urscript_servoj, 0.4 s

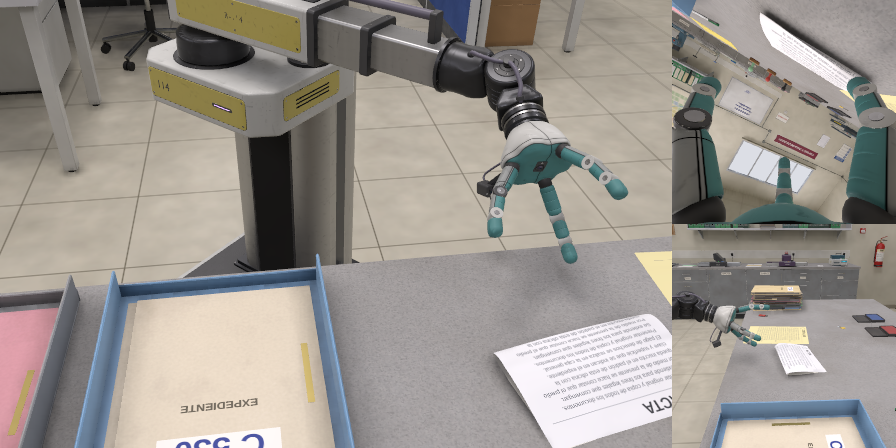R joints -89 82 103 -63 -49 -21, 226 783 987, 69 64 -34, -69 72 -4, 142, tips 0 -82 147, 71 41 146, -71 41 147. Torso joints 592. Camera 904 948 1455, -65 -48 -59, -60 80 1
servoj([-1.5586, 0.082, 0.103, -1.1011, -0.8634, -0.3611])
rq_move(0)
set_thumb([0.000, -0.082, 0.147])
set_index([0.071, 0.041, 0.146])
set_middle([-0.071, 0.041, 0.147])
set_torso([0.592])

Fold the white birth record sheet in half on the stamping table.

halt
